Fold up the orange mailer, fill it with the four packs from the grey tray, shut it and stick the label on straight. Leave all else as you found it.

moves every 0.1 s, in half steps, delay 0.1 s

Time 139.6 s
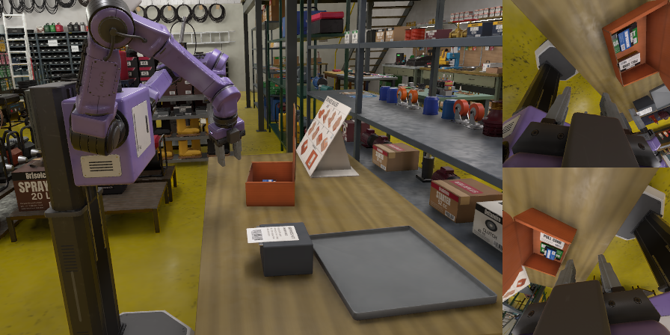C516 R481584540501593537414520453035e426487474 L470567605499595469578481440056e413522684

R533540576513546518500 L625548552477442514500e526514497
R531540575513546518500 L625548550480448513500e536504490
R531540573513546518500 L627548551485456510500e547500482
R533540574513546518500 L628552553487462509500
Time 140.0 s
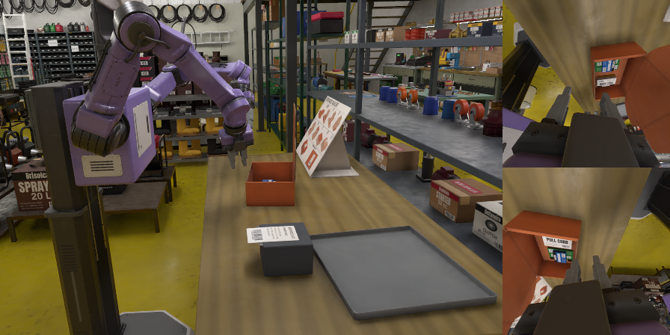C516 R487591553501590543403512478026e436489483 L491575614503590456594483471056e417526684

R531538567512542516500 L630554554490468507500
R525536557511534513500 L628554553490472506500
R518536545510526509500 L626550548491476504500
R513540535507518506500 L625542542489480501500e582526455
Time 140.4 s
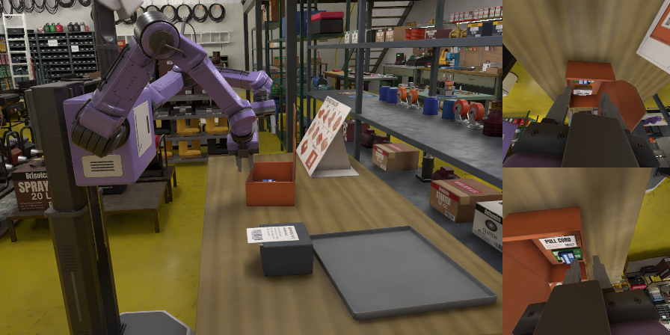C516 R491598564503588548400503502026e444494492 L513584624506587451599487490056e429526679

R509542527505512504500 L627524528487484496500e583534449
R507544521 L631504514483486493500e586540439
R504544516 L633488500480488490500
R501540513 L625478492478490490500
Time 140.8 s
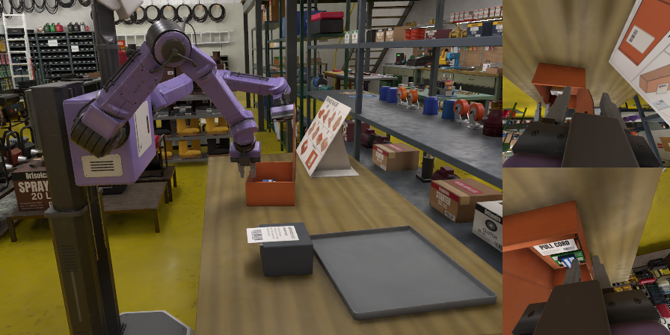C516 R493605569504587550400500508026e450498496 L534588629511583445599487500056e443531670

R500528508500500500500 L588482490484494491500
R499514504
hold
hold
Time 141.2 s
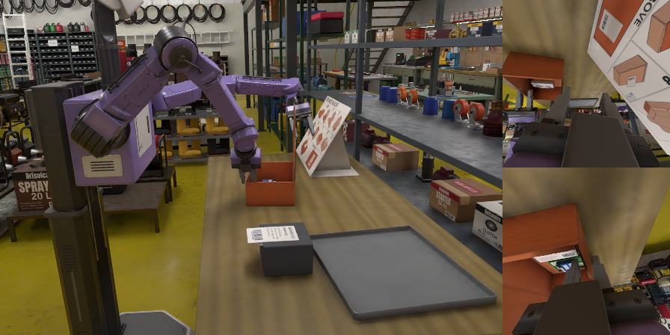C516 R493610570504586550400500509026e453502498 L548586628516577439598483505056e455537658

hold
L502498499
hold
hold
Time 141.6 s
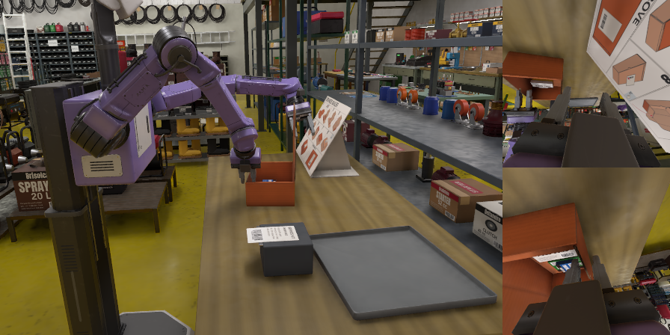C516 R493610570504587550400500509026e453502498 L548585628517577439598483505056e455537658

hold
hold
R500500500500500500474
hold
hold
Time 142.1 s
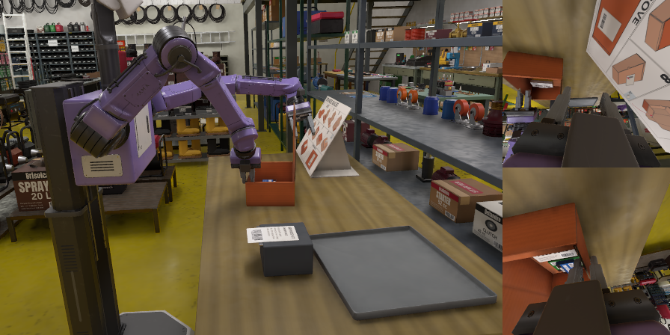C516 R493610570504587550400500509006e453502498 L548585628517577439598483505056e455537657

hold
L497500495498500499500
R500506500 L493498473491502502500
R500512500 L485496450484504506500
R500514500 L472498444478508510500
